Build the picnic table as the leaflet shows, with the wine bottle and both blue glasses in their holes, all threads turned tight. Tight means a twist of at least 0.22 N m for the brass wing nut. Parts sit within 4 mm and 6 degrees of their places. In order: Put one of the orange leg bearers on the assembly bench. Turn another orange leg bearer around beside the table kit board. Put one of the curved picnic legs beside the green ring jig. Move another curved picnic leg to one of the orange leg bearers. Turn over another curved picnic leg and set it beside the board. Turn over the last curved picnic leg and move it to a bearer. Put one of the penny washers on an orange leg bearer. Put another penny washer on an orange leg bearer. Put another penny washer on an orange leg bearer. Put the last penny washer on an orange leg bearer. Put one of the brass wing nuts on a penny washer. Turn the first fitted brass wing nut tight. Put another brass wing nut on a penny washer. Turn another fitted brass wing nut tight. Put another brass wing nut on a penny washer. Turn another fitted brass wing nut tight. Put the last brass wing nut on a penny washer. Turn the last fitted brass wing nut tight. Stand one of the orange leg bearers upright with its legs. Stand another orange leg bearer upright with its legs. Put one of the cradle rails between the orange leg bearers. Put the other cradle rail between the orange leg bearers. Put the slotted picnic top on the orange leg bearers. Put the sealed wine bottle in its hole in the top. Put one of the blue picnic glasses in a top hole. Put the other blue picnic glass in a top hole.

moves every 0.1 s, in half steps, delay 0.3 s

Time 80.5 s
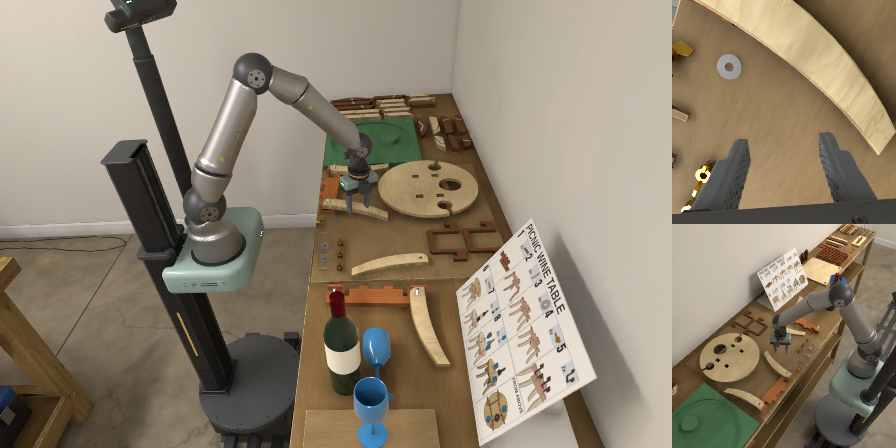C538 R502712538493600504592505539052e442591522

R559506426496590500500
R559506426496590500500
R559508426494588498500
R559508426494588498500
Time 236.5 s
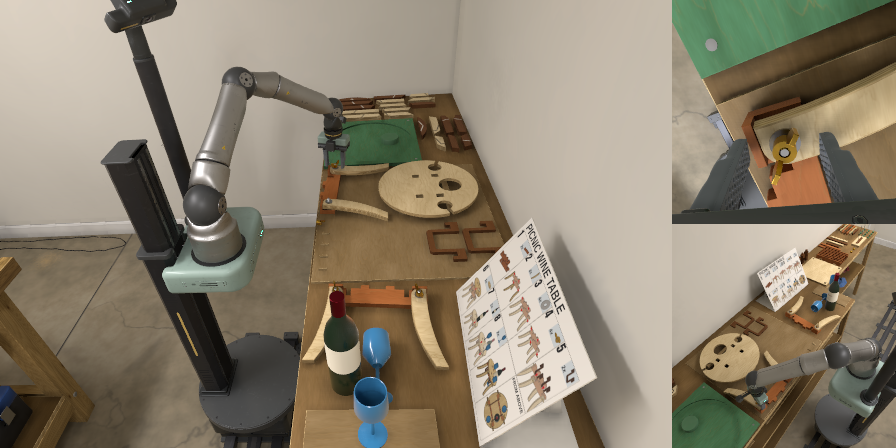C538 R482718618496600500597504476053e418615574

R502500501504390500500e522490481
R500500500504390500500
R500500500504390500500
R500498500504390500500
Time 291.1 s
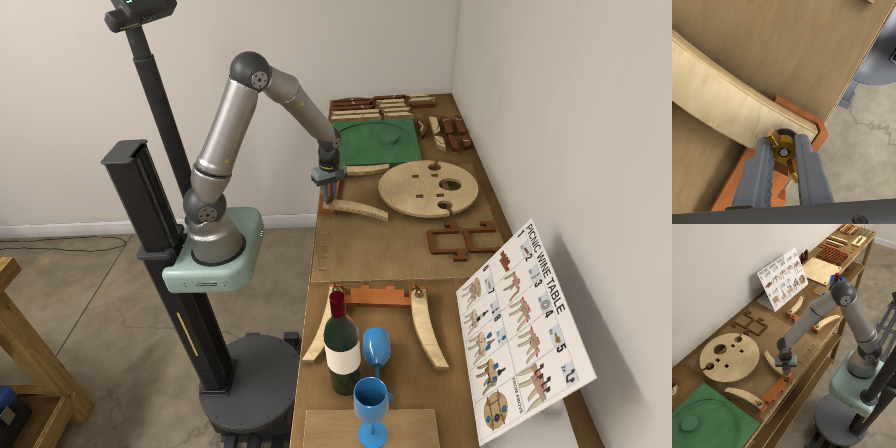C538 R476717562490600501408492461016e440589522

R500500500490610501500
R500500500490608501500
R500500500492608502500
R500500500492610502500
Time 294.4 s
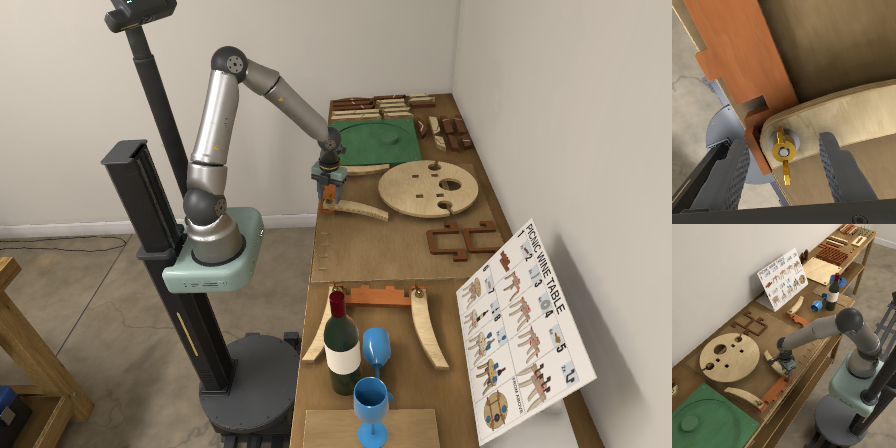C538 R476717562491600501595509471053e421593549

R500500500510390499500
R500500500510390499500
R500500500510390499500e514496478
R500500500510390499500
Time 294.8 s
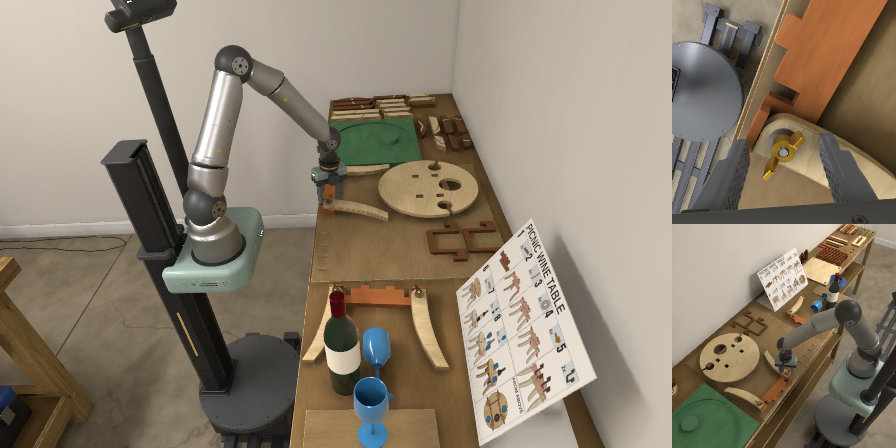C538 R477717562491600501585507552053e426591542

R499500502510390499500
R500500500510390499500
R498500499510390499500
R500500500512390500500
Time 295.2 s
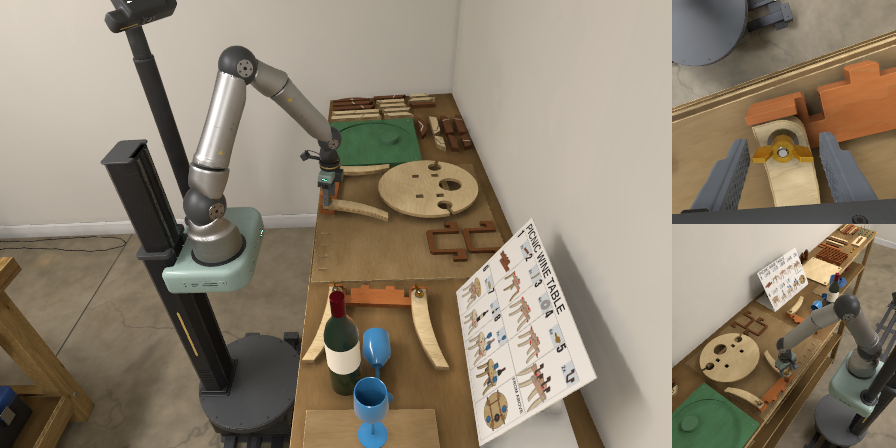C538 R477717563490600501517501599053e429590537

R500500500512390500500
R500500500511390498500
R500500500511390498500
R500500500510390499500e515500481
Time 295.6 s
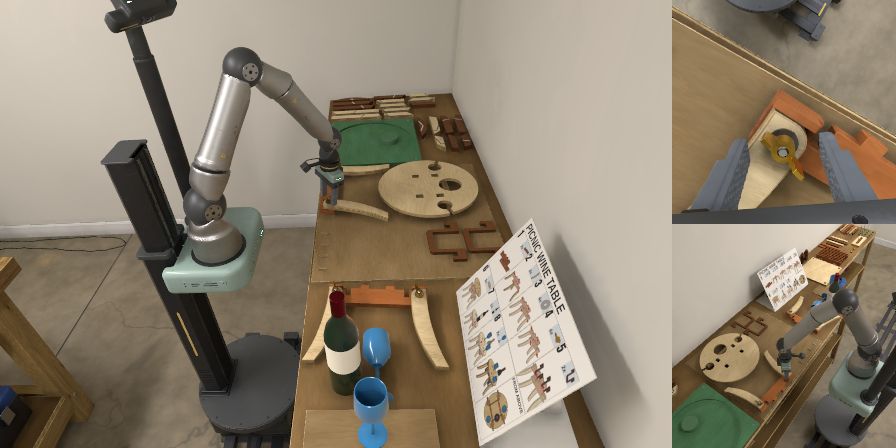C538 R476717562490599501438493578053e434589531

R500500500510390499500
R500500500510390499500
R501500498510390499500
R500500500512390500500
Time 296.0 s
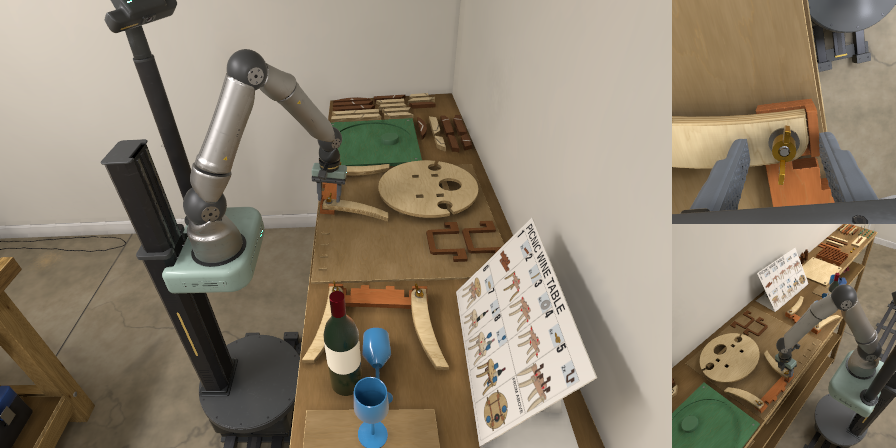C538 R476717563490600501401490504053e437589526

R500500500512390500500
R500500500511398498500
R500500500507438497500
R500500500503480499500
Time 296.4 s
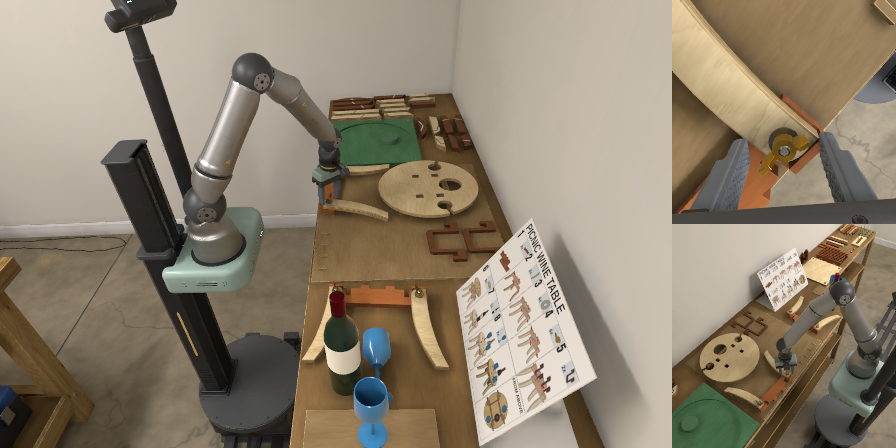C538 R476717562490599501431493428053e441590520

hold
R500500500500500500500
R500500500500500500460
R501500498500498500460
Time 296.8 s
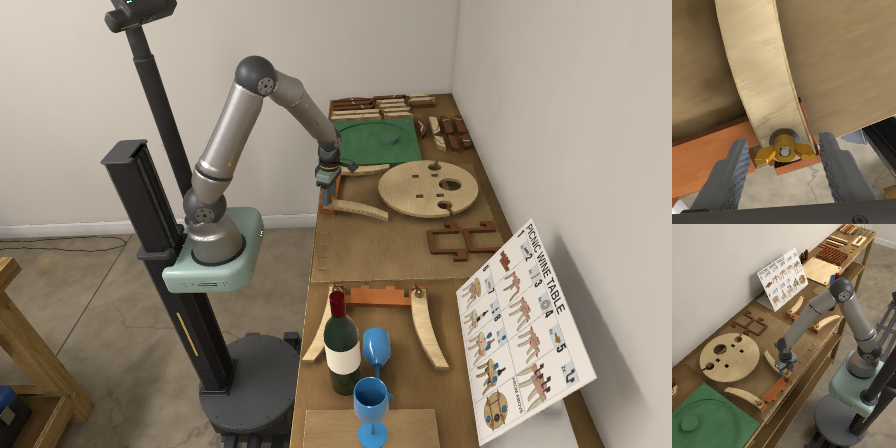C538 R477717563491600501464498407053e444591516

R499500497500498500460
R499500497500498500490
R500500500500508500490
R500500500496548502490e488496519
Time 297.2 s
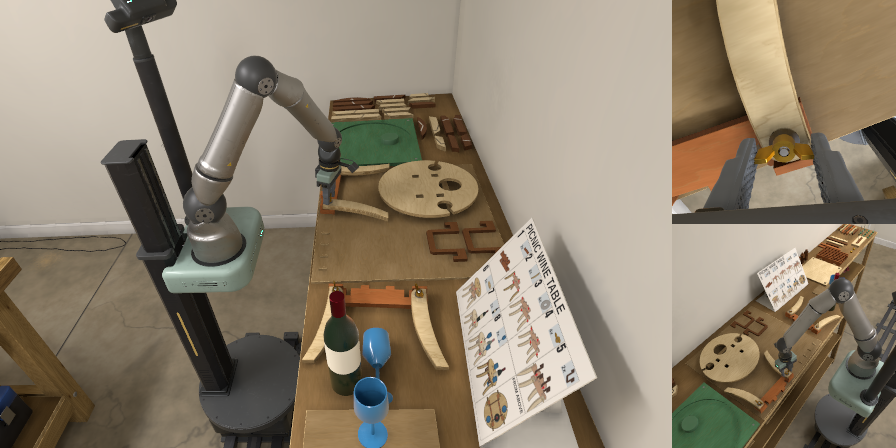C538 R477717562491600501465498406041e444591516

R500500500492588502500
R500500500490606501500
R500500500489610502500
R500500500489610502500
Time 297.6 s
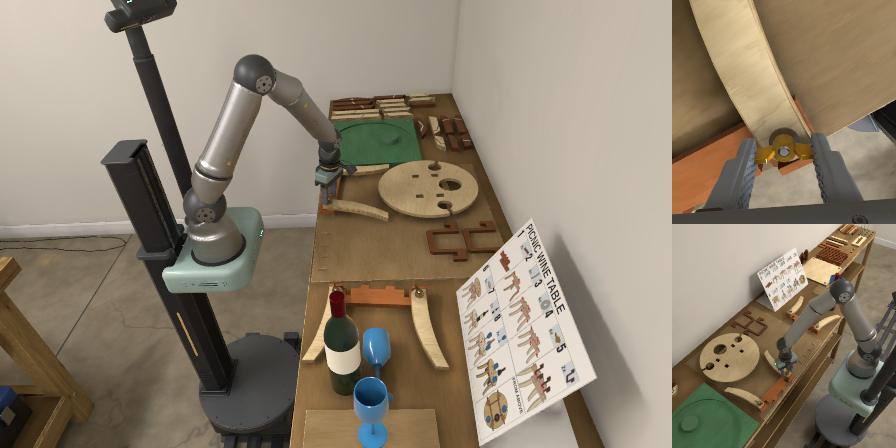C538 R476717562490599501443496418041e443590517

R500500500489610502500
R500500500489610502500
R500500500489610502500
R500500500489612502500
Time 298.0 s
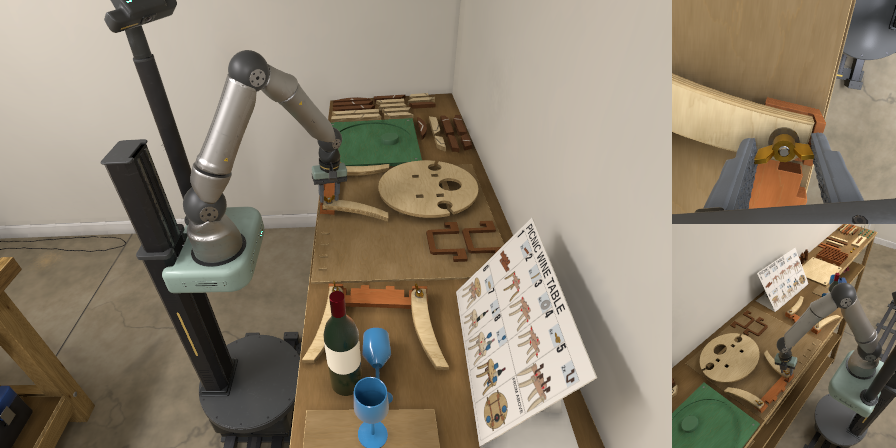C538 R477717562490600502403491478041e439589523

R500500500489612502500
R500500500491610503500
R499500502491610503500
R499500502492610502500
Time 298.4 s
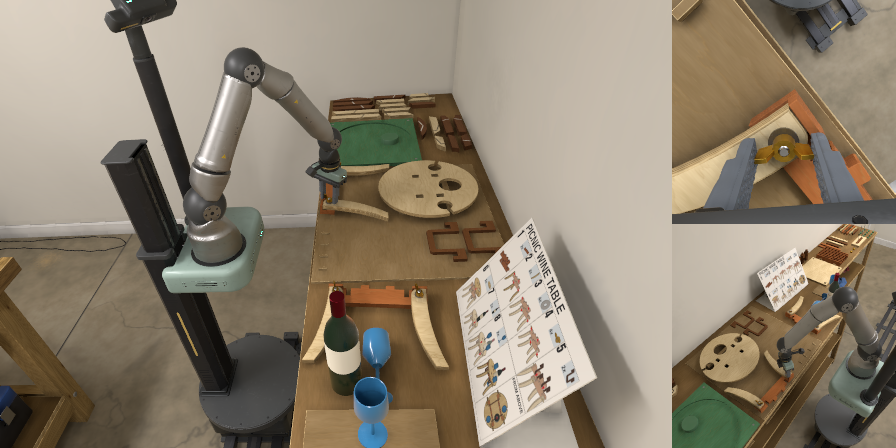C538 R477717562491600501426492567041e435589528

R499500502492612502500e480502528
R500500500492612502500
R500500500490610501500
R500500500490610501500
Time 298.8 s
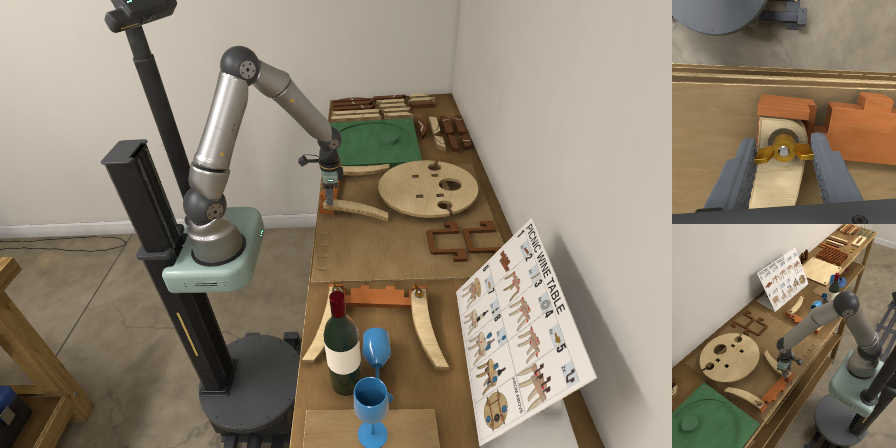C538 R477717562491600501501499600041e431589534

R500500500490612501500
R500500500490612501500
R500500500490610501500
R500500500490610501500
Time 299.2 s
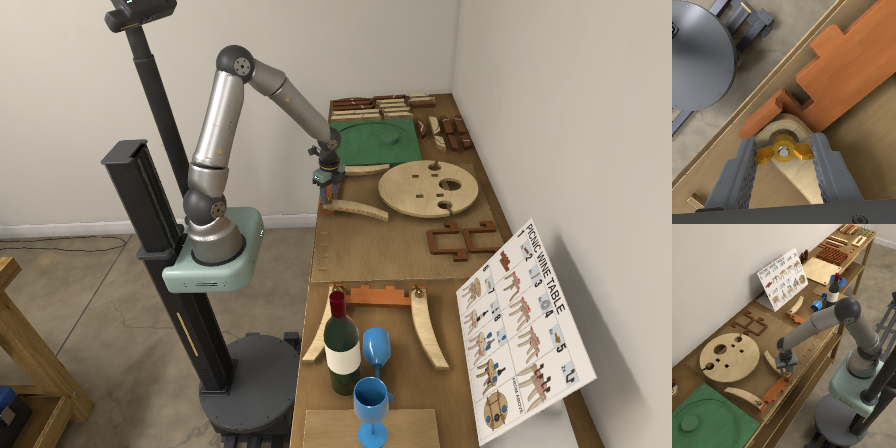C538 R476717562491600501576506564041e427590540

R500500500489610502500e477514535
R500500500489610502500
R500500500490602501500
R500500500494564501500
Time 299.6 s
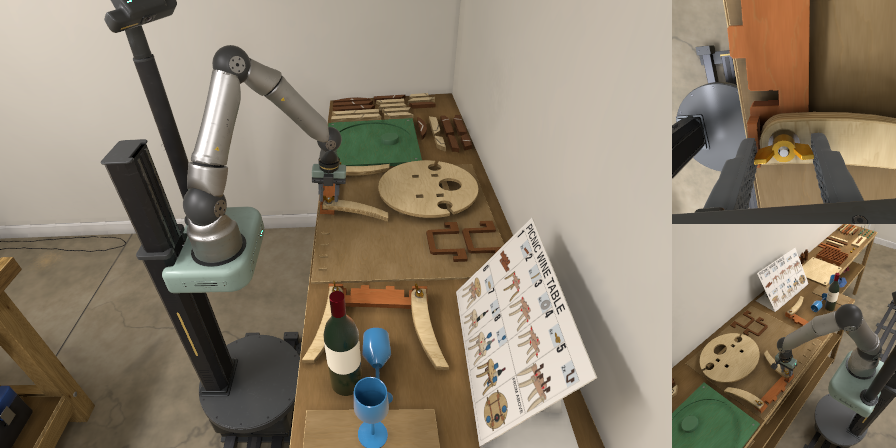C538 R476717562491600502598509485041e423592546

hold
R500500500500504500500
hold
hold
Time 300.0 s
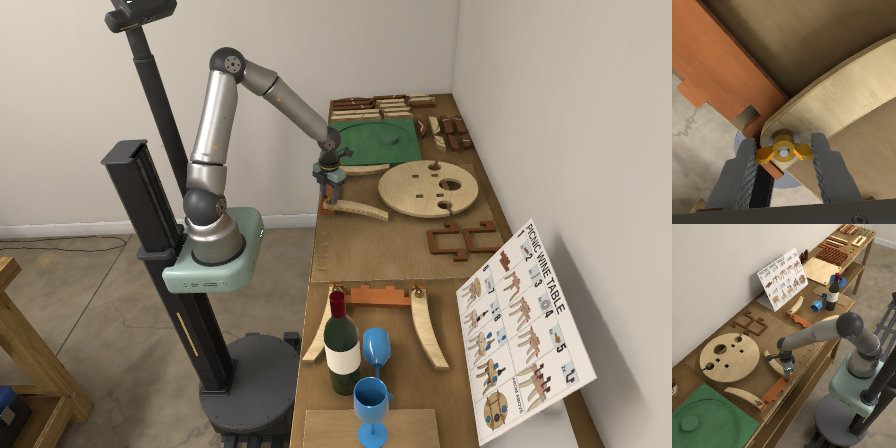C538 R476717562491600501573508432041e419595552

R500500500500500500512
hold
hold
hold
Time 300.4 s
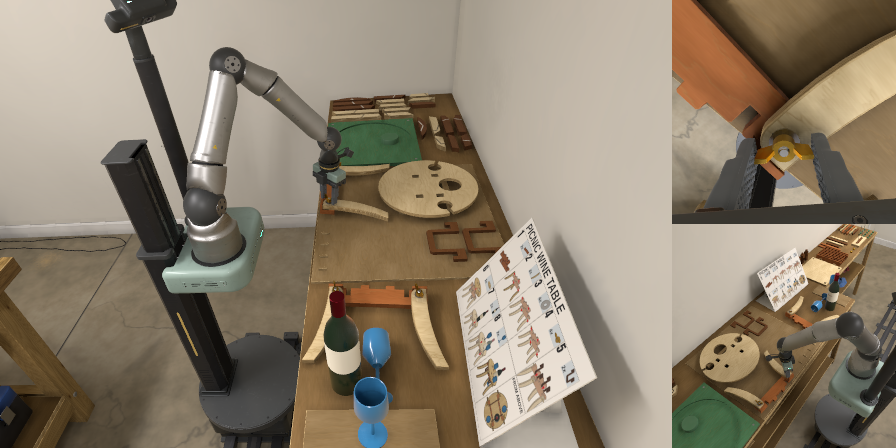C538 R476717562491600501572507431041e419595552

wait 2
R500500500502492501500
R500500500504452500500
R500500500508410498500
R500500500511394498500
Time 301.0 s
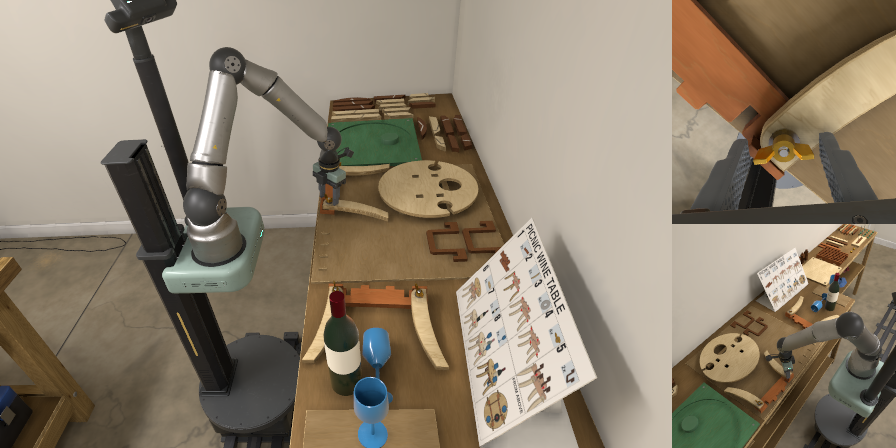C538 R476717562491600501573508432053e419595552

R501500498511390498500
R500500500510390499500
R500500500510390499500
R500500500510390499500e515494476
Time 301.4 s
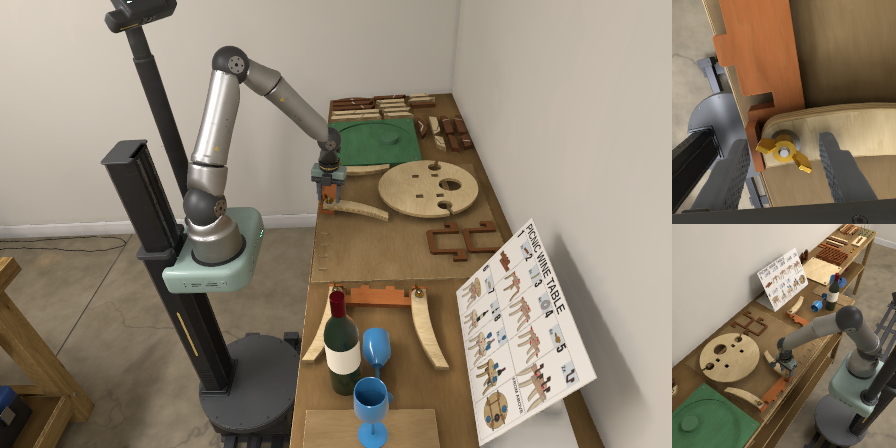C538 R476717562491600502599509491053e422592547

R500500500510390499500
R500500500511390498500
R500500500511390498500
R500500500510390499500
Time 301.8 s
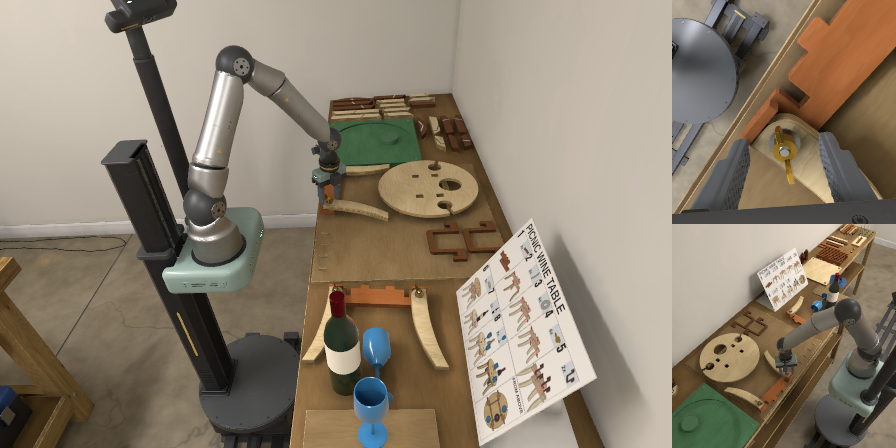C538 R476717562490600501572506569053e427591541

R502500501510390499500
R500500500510390499500
R498500499510390499500
R500500500510390499500
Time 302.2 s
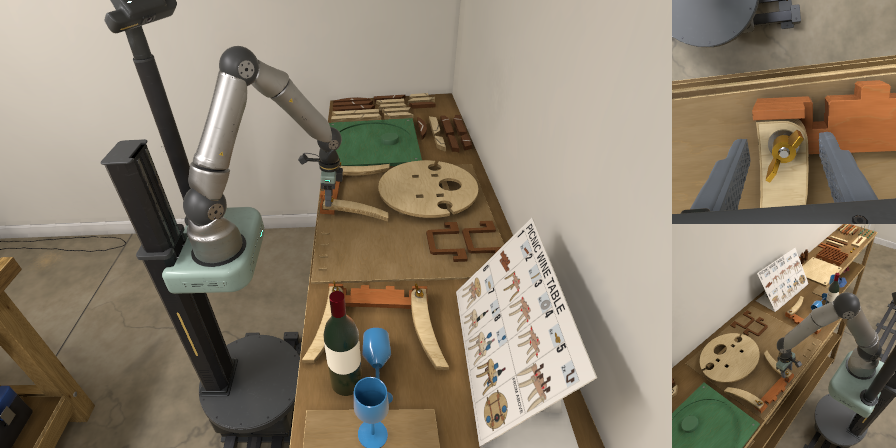C538 R477717562491600501495498600053e430589535

R500500500512390500500e515498481
R500500500512390500500
R500500500510390499500
R501500498511390498500
